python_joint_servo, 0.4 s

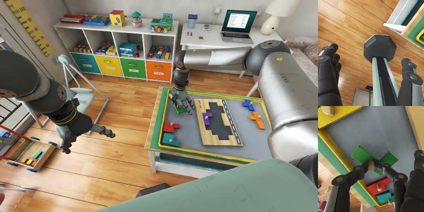R joints 91 34 -112 81 -71 4 -87, 576 -255 71, -4 -3 -100, -72 -70 5, 6, tips 0 -12 144, 23 90 139, 0 12 145, -23 91 138. L joints 124 42 -112 138 -72 18 -86, 373 174 256, 0 0 -100, 0 -100 0, 126, tips 0 76 145, 23 -74 147, 0 -74 147, -23 -74 147. Torso joints 738. Base. Camera 128 -18 695, 59 -15 -79, -25 -97 0
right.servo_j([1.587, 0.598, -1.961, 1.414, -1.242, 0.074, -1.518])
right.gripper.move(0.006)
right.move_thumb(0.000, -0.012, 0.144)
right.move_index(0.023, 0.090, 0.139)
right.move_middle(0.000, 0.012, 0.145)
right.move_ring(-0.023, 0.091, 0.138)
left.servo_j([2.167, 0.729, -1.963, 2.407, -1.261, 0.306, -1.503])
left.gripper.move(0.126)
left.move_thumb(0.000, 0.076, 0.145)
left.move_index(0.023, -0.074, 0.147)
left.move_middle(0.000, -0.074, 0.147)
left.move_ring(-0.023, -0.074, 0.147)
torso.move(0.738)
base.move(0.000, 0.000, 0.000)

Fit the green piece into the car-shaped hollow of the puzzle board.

right.servo_j([1.653, 0.801, -1.987, 1.610, -1.258, 0.047, -1.474])
right.gripper.move(0.000)
right.move_thumb(0.000, 0.008, 0.133)
right.move_index(0.023, 0.082, 0.144)
right.move_middle(0.000, -0.018, 0.128)
right.move_ring(-0.023, 0.088, 0.140)
left.servo_j([2.176, 0.731, -1.958, 2.407, -1.265, 0.318, -1.503])
torso.move(0.734)
